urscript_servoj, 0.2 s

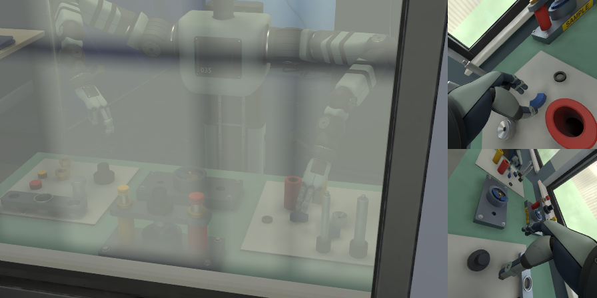R joints 155 59 23 117 32 -23 -84, 449 -252 174, 0 0 -100, 59 80 0, 81, tips 13 -11 103, 20 89 104, 5 90 105, -8 34 55. L joints 113 66 49 103 31 8 -53, 534 312 52, 0 -21 -98, -100 1 0, 38, tips 12 -14 104, 20 -64 106, 6 -65 106, -8 -34 55. Torso joints 737. Base. Camera 1944 450 844, -88 -21 -42, -23 97 -1
servoj([2.6974, 1.0368, 0.4056, 2.0446, 0.5592, -0.4023, -1.4724]) # right
rq_move(0) # right
set_thumb([0.013, -0.011, 0.103]) # right
set_index([0.020, 0.089, 0.104]) # right
set_middle([0.005, 0.090, 0.105]) # right
set_ring([-0.008, 0.034, 0.055]) # right
servoj([1.9692, 1.1459, 0.8472, 1.8019, 0.5443, 0.1449, -0.9201]) # left
rq_move(134) # left
set_thumb([0.012, -0.014, 0.104]) # left
set_index([0.020, -0.064, 0.106]) # left
set_middle([0.006, -0.065, 0.106]) # left
set_ring([-0.008, -0.034, 0.055]) # left
set_torso([0.737])
set_base([0.000, 0.000, 0.0000])

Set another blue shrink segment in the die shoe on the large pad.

servoj([2.6964, 1.0361, 0.4060, 2.0440, 0.5587, -0.4025, -1.4721]) # right
set_thumb([0.013, -0.010, 0.103]) # right
servoj([1.9366, 1.1368, 0.8324, 1.7613, 0.4896, 0.0924, -0.9924]) # left
rq_move(168) # left
set_thumb([0.012, -0.020, 0.104]) # left
set_index([0.020, -0.058, 0.106]) # left
set_middle([0.006, -0.059, 0.106]) # left
